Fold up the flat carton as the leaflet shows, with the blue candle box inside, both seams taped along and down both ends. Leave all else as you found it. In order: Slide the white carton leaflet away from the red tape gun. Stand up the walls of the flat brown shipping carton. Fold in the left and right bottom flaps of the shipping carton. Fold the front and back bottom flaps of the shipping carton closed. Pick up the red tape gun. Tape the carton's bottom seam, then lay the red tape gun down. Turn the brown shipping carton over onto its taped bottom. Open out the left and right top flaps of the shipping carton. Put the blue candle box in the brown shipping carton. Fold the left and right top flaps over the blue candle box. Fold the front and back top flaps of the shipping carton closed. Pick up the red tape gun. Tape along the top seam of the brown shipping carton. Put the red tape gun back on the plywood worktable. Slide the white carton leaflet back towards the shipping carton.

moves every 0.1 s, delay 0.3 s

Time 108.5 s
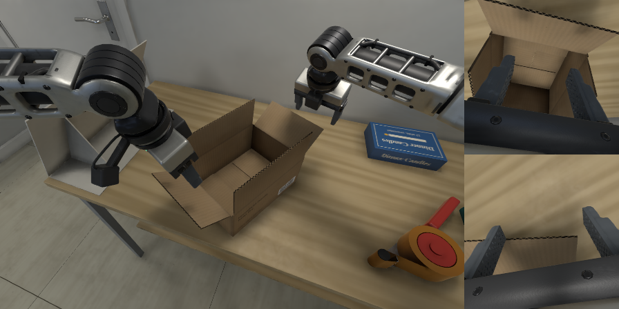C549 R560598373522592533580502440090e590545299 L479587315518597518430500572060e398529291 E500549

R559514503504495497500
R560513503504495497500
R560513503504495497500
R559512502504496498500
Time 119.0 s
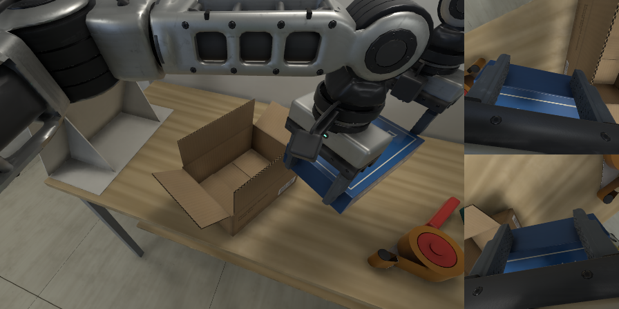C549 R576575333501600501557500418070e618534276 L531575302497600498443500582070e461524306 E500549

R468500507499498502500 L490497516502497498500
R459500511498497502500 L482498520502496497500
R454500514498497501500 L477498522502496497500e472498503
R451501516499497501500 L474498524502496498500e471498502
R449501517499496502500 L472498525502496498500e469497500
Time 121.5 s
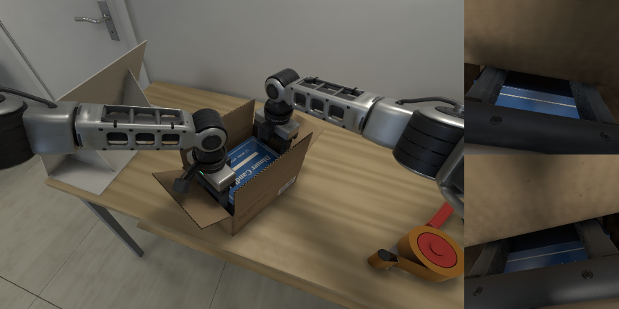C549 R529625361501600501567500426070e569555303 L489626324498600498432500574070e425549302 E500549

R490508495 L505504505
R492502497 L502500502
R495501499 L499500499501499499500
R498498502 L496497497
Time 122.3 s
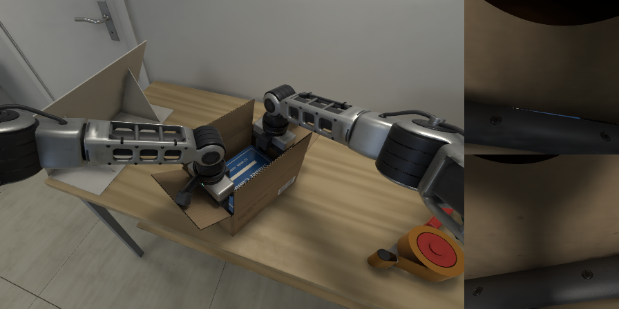C549 R528633362500600501568501427070e565558302 L488633324499600499432500573070e425553301 E500549

R500468500 L500468500
R500489500 L500489500
hold
hold
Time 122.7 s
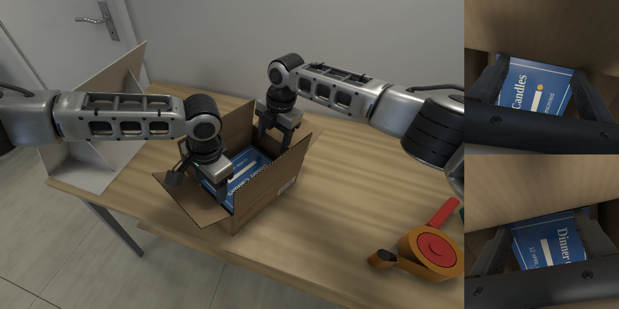C548 R529613362500600500568500427070e572549304 L488612324499600500432500573070e421543302 E500549

hold
hold
hold
hold
hold
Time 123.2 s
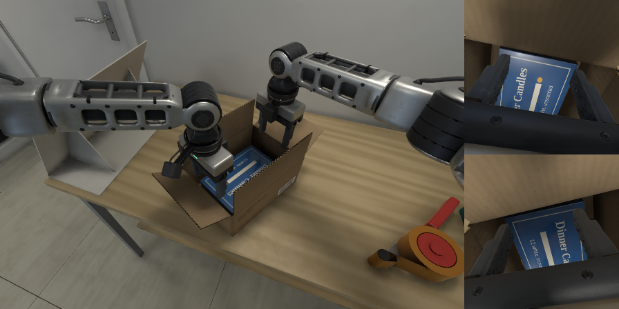C549 R529610362500600500568500427070e572548305 L488610324499600500432500573070e420541302 E500549

R509485509504500496490 L492487492505500495490
R517472517507500493500 L482474484510500489500
R520469519507500492500 L478472481511500487500
R522475520507500492500 L478477481510500488500
R525484523507500492500 L477485479506500493500
R526492523507500493500 L475493476502500498500
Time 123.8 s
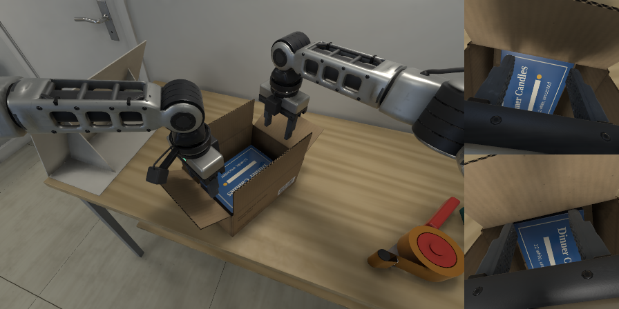C549 R532604366505600505568501427060e573544305 L484604320507599508432499573060e410539298 E500549

R526498524506500493500 L473499476
R526503524506500493500 L473505476
R519515518504500496500 L480517482
R512527511 L488527489
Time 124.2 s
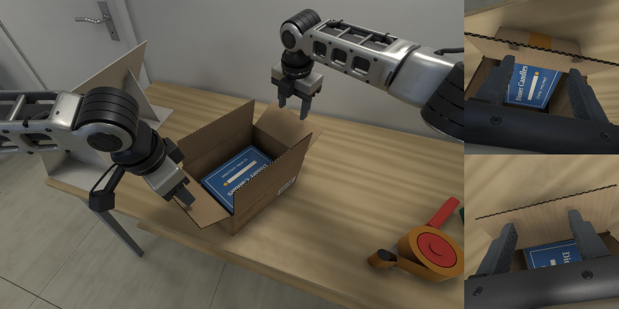C549 R543596375516597516568500427060e573539306 L473597310519597518432500573060e393537285 E500549

R503531504 L497530498
R495525496 L506525505e508509509
R487503488499500501500e508500498 L518503515
R480480482498500503500e514489500 L527479525
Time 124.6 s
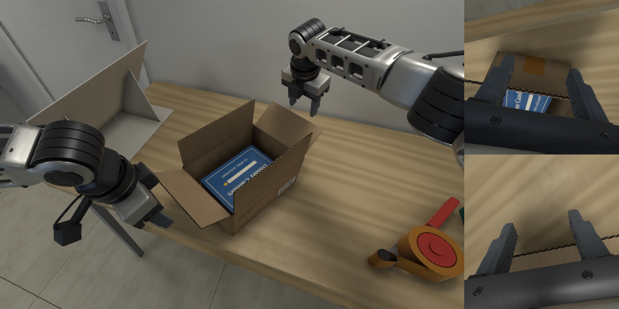C548 R552602383522595521568500427060e569542307 L465603302518597518432500573060e385539276 E500549

R473472475496500505500e514487500 L532471529
R466476469494500507500e511492499 L533474530
R463487467493500507500e505496500 L533484530
R464497468493501506500 L531494528
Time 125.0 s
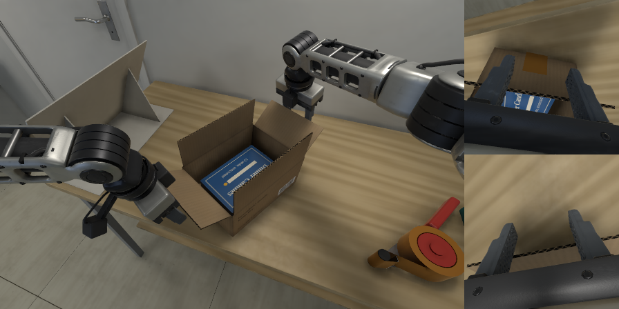C549 R547604379521596520568500427060e571542306 L471605309518597517432500573060e392540283 E500549

R466507470496501504500 L530505527
R470515473 L528515525
R477525478499500501500 L522527520
R483533485 L516533515
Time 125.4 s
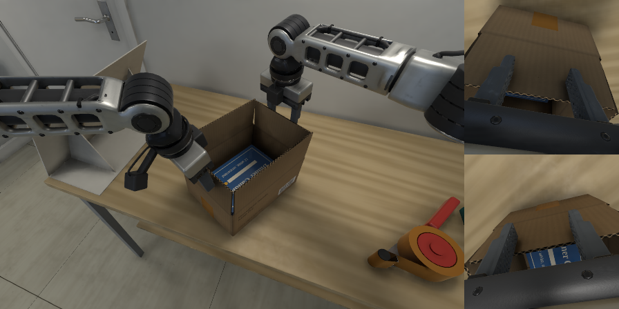C549 R534597367513598512568500427060e574540306 L484597320518597517432500573060e406537295 E500549

R490536492 L509533508
R496534497 L503529502
R501528501 L499525499
R503519503 L497519497e499506498
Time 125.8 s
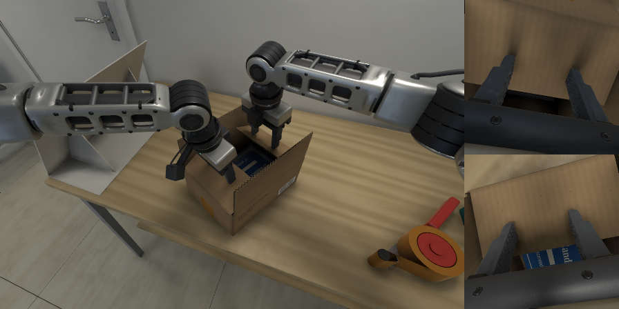C548 R522605356510599510568500427060e572546305 L495606330518597517432500573060e417544301 E500549

R504494504 L497500497
R505468504 L497480498
R507455506 L496470497
R506454506 L497469497
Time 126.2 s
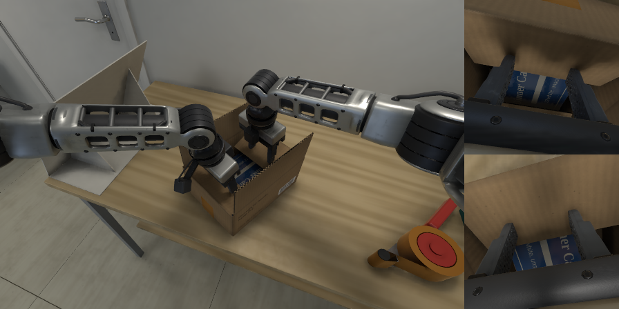C548 R521618355510599510568501426060e570552304 L496618331519597517432500573060e419548300 E500549

R505454505e505474504 L498468499
R505457504 L498470499
R504474502 L499482499
R501492501
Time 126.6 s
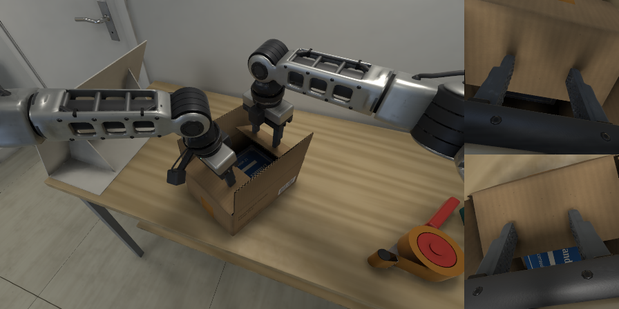C548 R523602357510599510568501427060e573545305 L495607330518597518432500573060e416543300 E500549

hold
hold
R523499495500507503500 L502500504500511502500
R545498490500514506500 L505500508500522504540
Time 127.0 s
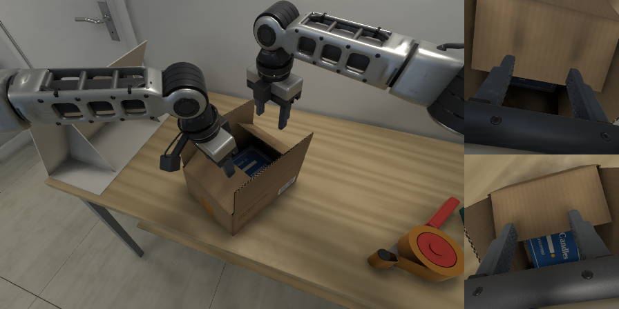C548 R524590358510599509568501427060e574538306 L494599330518597517432500573060e415539300 E500549

R554498488501519508500 L507500510500525505540
R550498486500522510470 L506500510500525505540e514495506
R541497484500524511500 L505500510501525504512e514493506
R533497483500525511500 L506500510501525504500
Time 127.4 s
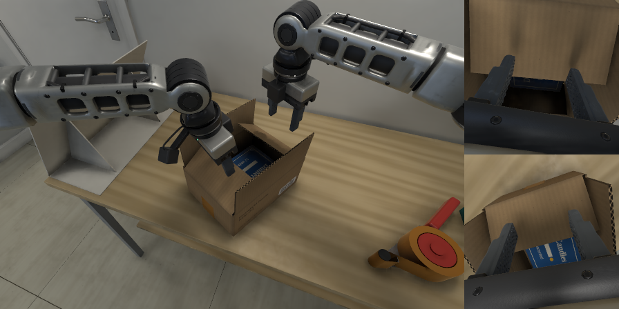C549 R531590357507599509562502422060e585539303 L495599331518597515441499580060e417539301 E500549

R520496482500526511500 L506500510500525505500
R508496483500526511500 L505500510500525505500
R498496484500526512500e519500480 L505500510501525504500
R491496484500526512500 L505500511501525504500
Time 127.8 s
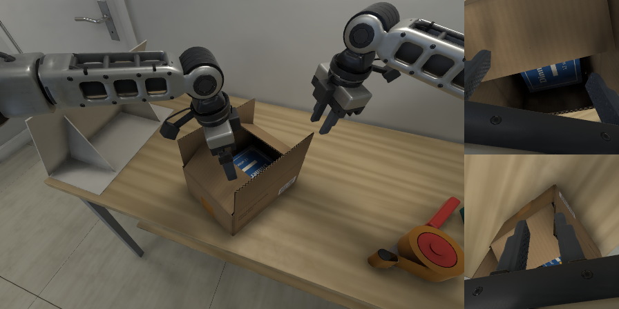C549 R553588349493599510526512404030e604541290 L498598336515598508481495598110e423536304 E500549

R486497484500526511500 L505501511500526505500
R481496485500526512500 L505501510500526505500
R479496485500526512500 L505500510501525505500
R479496484500527512500 L505500511501525504500
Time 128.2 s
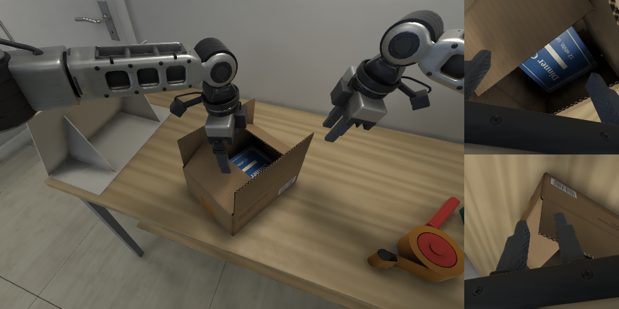C549 R554587343482597515489513402030e613542281 L500599340512599504515494599110e430536306 E500549

R480496484501527512500 L505500511501525504500
R483497486501524511500 L505502510501523504500
R490505492500515507500 L503510506500514503500e513500500
R496514498 L500519502500505501500
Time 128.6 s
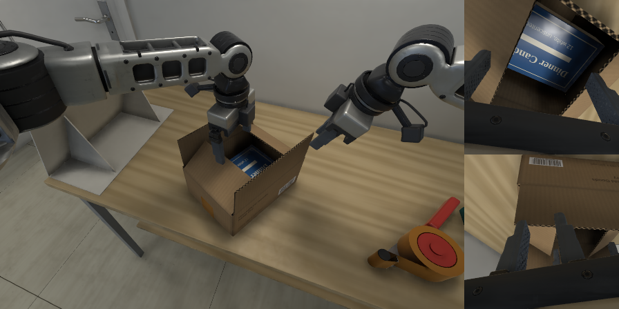C549 R544585335472592526444507417030e616544277 L502599346504600501556497583110e439536307 E500549

R498518501 L499523501
R499518502 L500525500
R499518501 L500525500
R497517504 L500523500
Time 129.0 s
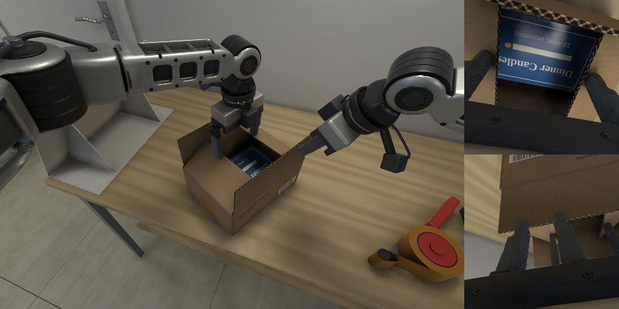C548 R539586331470589534426501433030e617547275 L503603348500600500574500568110e445537307 E500549

R485512518e484506518 L500515500
R472508531
R471511532
R476518526 L500502499
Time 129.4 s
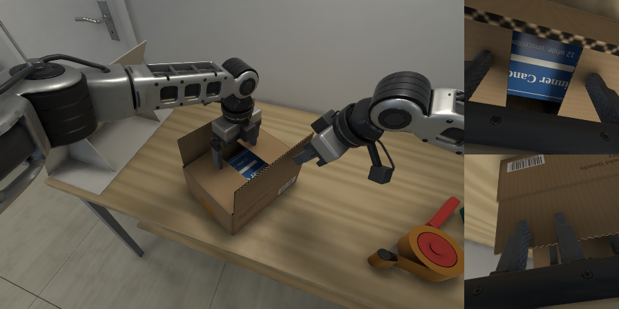C548 R539594332469589534426500433030e616550275 L503613348500600501574500568110e446542307 E500549

R484524519
R489526512
R495524506
R499520502
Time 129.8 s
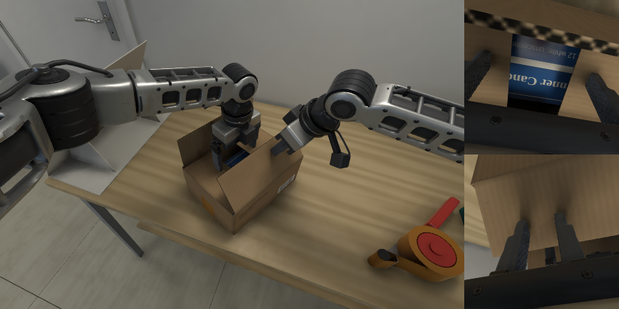C548 R528600344470589533426500432030e604554286 L503614349500600501573499568110e447543307 E500549

R501517500
R502514499
R502509499
hold
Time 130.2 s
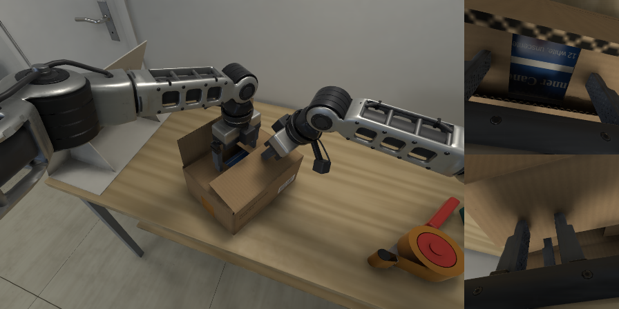C548 R524609348469589534426500432030e600559287 L503614349500600501573499568110e447543307 E500549

hold
L493486495499500500460
L486470491499500500460
L483463491500500500460
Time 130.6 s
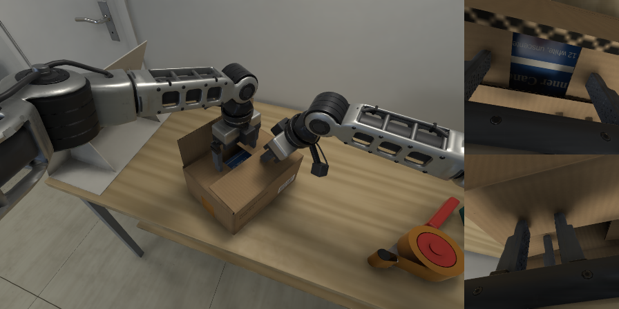C548 R524611348469588535426500432030e600560287 L503614349500600501573499568110e447543307 E500549

L483463491500500500460e475477500
L481465494499500500465
L476468499500500501500
L469474506504500504500
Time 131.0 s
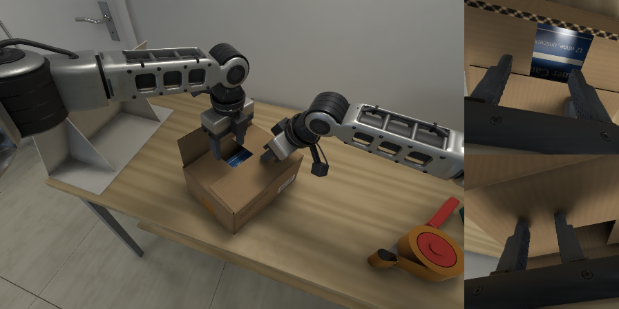C548 R524611348469588535426500432030e600560287 L498602345500600501574499568051e438538307 E500549

L463480513508500508500
L462490517509499509500
L466501517509499509500
L478517510505500506500e492500497
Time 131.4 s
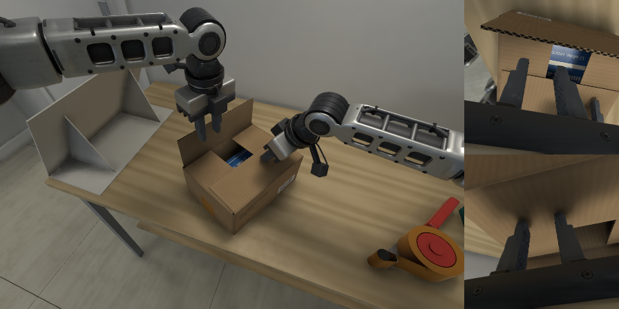C548 R524611348469588535426500432030e600560287 L485589346496600506574499568030e427529306 E500549

L493528500
L512521484
L527510470
L529511469
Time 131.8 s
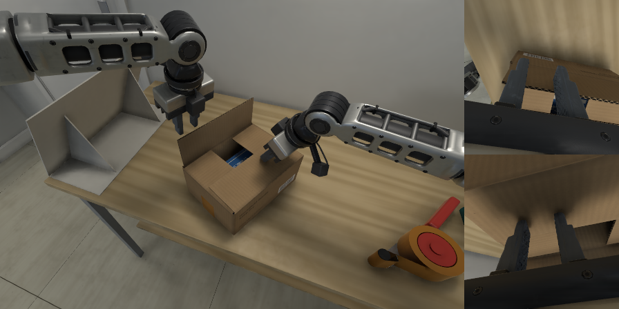C548 R524610348469588535426500432030e600559287 L473591351486598516573500568030e421526304 E500549

L525517474
L518525480
L513529486
L508528492
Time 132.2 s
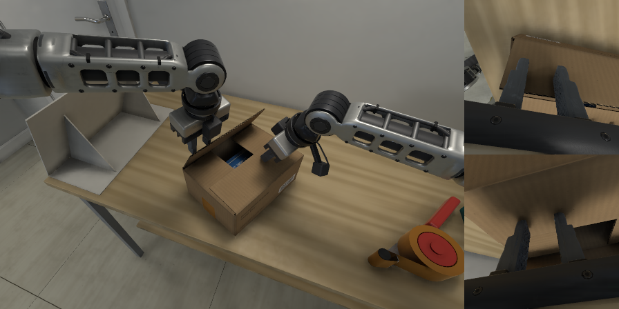C548 R524610348469589534426500432030e600559287 L483597340485598516573500568030e424529305 E500549

L504525497
L501519499
R502504499 L500508501
R505486496e506489500 L498486503
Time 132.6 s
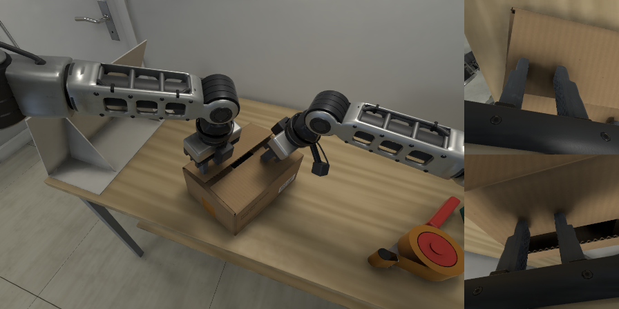C548 R524610348469588534426500432030e600559287 L487608335485598516573500568030e429535306 E500549

R508464493 L496463505
R509451491 L495452505
R508453492e506489499 L497454503e494474499
R505471495e506487500 L498472502500500500500
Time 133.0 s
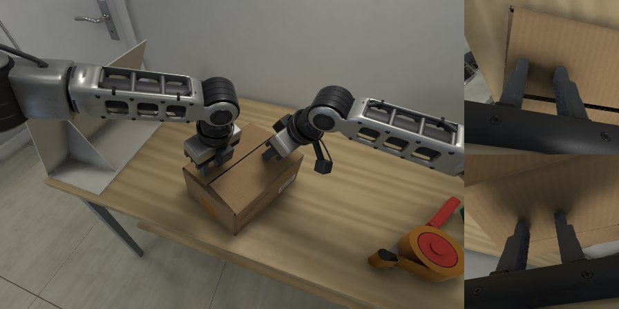C549 R525606346469589534426500432030e601558287 L487606335486598516573500568030e429536305 E500549

R502491498 L499491501
hold
L500500501
R504501498500498499500
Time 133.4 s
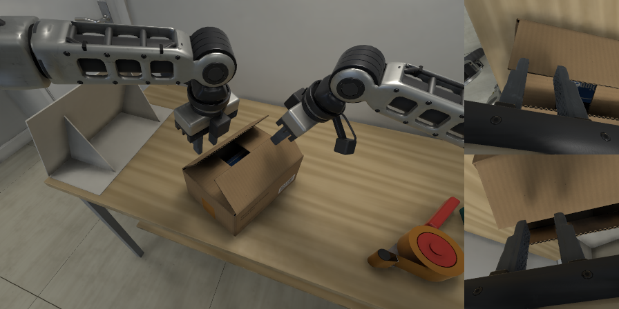C548 R528590344469589534426500433030e605551287 L486591336486598516573499568030e426526305 E500549

R523508491499490494500
R544516484498482489500
R553519480498479486500
R554519479499478485530
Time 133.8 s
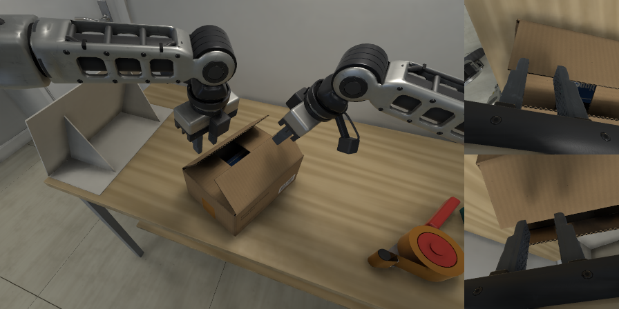C549 R530590343470590533429502430030e606550286 L486590336486598516573500568030e426526305 E500549

R553518480499478485500
R553518481498478486500
R554518481498478486500
R555518481498478485500
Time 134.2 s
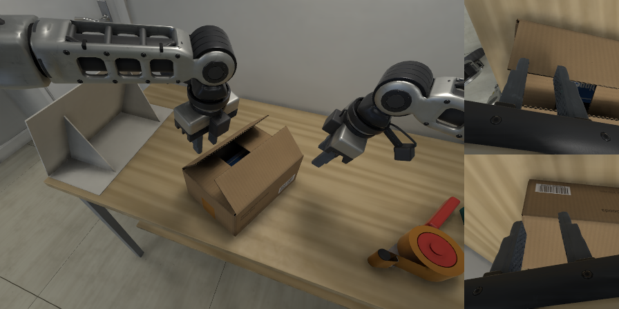C549 R553599334481595523456513411054e617547275 L486590336486598516573500568030e426526305 E500549

R554518482498478485500
R554518482498478485500
R554517482499478485500
R554517482499478486500
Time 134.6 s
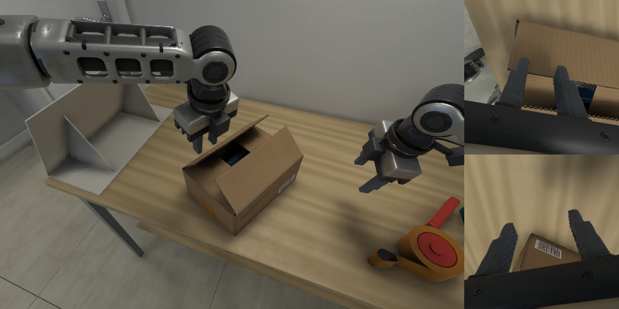C549 R577607326496599517492516402060e624543263 L486590336486598516573500568030e426526305 E500549

R554517482498478486500
R554517482498478485500
R554517482498478485500
R550515484499479487500
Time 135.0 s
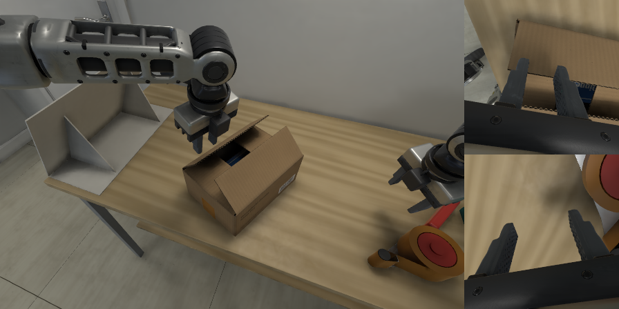C549 R602614318512598516528512405060e629539251 L486590336486598516573500568030e426526305 E500549

R530509490499487492500
R509502497
R500500501500500499500
hold
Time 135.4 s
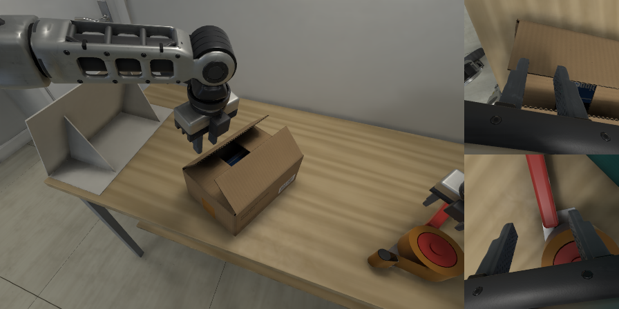C548 R624621311526594520558501418060e631534242 L486590336486598516573500568030e426526305 E500549

hold
R504514503
R508528506
R510533507
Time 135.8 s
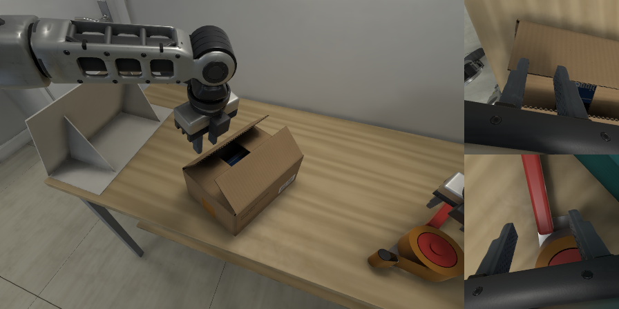C549 R625622311528594520559500419060e631534241 L486590336486598516573500568030e426526305 E500549

R509530506e496512516
R507523504
R505516504501500500460
R502509501500500500460
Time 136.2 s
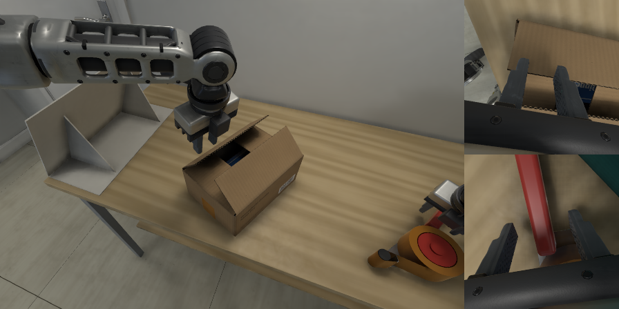C549 R628633313527594520559500419060e630539245 L486590336486598516573500568030e426526305 E500549

R500502501500500500460
R500500500500500500470
hold
hold
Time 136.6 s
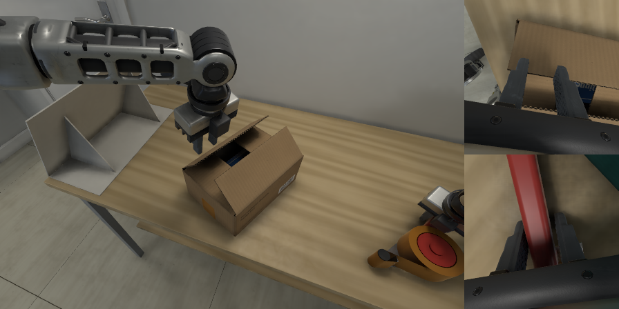C549 R630640315527594520559500419022e629542249 L486591336486598516573500568030e426526305 E500549

R498499500
R486496502
R473492505
R466490506
R469486507501500499500 L500500500500501500500
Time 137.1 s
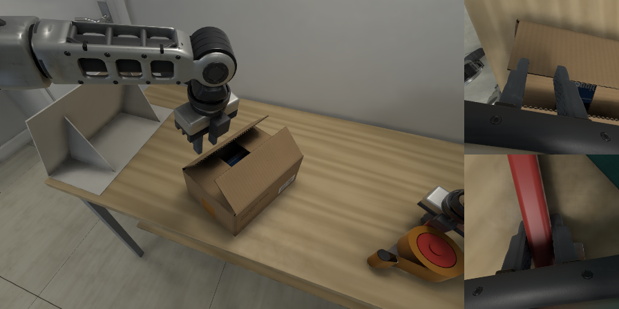C549 R629639315528594520559500419022e629542249 L486591336486598516573500568030e426526305 E500549

R487474518511500493500 L503500500501505500500
R505460531521500487500 L505500501502509500500
R508451537526498485500 L506500501502510500500
R503448540528496486500 L507500501502511501540
